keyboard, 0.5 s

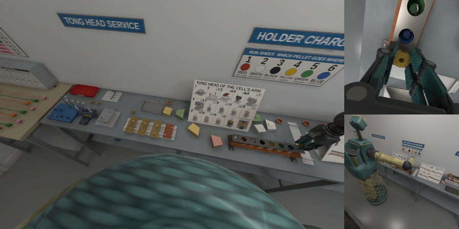R 719 664 270, 0 100 -3, 21 2 98, 25. Base. Camera 1636, 0 81 59, 100 1 0

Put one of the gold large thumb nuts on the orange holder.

> d11 f1 s2 x3
